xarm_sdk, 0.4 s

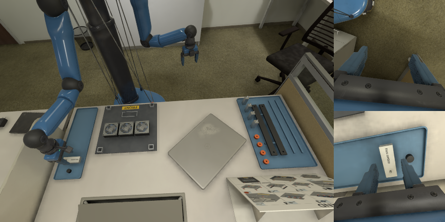R 462 -562 817, 0 0 -100, 82 -58 0, 50. L 334 383 822, 2 1 -100, 39 92 2, 90. Base. Camera 1011 -295 1598, -47 31 -83, 61 79 -6
right.set_servo_cartesian([462.2, -561.7, 817.1, 179.9, 0.1, 54.8])
right.set_gripper_position(449)
left.set_servo_cartesian([333.9, 383.4, 822.5, 178.8, 0.9, 157.0])
left.set_gripper_position(811)
base.move(0.0, 0.0, 0.0)

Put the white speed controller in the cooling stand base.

right.set_servo_cartesian([455.7, -567.0, 789.7, 179.7, 0.1, 54.1])
left.set_servo_cartesian([333.7, 383.5, 822.5, 178.8, 0.9, 157.0])
base.move(0.1, 0.1, 0.0)
